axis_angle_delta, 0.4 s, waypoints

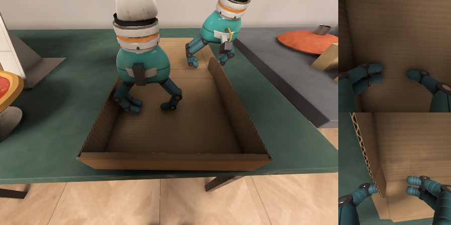R 551 -114 25, 28 8 -96, -3 100 8, 45, tips 0 -32 129, 12 30 131, -12 30 131. L 377 43 2, 0 0 -100, -2 -100 0, 45, tips 0 32 130, 12 -31 130, -12 -30 130. Base. Head 0 50. Camera 184 0 218, 64 0 -76, 0 -100 0

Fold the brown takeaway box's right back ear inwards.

right position: -1.1 2.9 -0.2; rotation: -0.25 0.15 0.96 13.6; gripper: 4.5; thumb: 0.0 0.0 0.0; index: 0.0 0.1 0.0; middle: 0.0 0.0 0.0
left position: 0.0 0.0 -0.7; rotation: -0.89 0.42 -0.17 0.5; gripper: 4.6; thumb: 0.0 0.1 0.1; index: 0.0 0.0 0.2; middle: 0.0 -0.2 0.3
base: 0.0 0.0 0.0
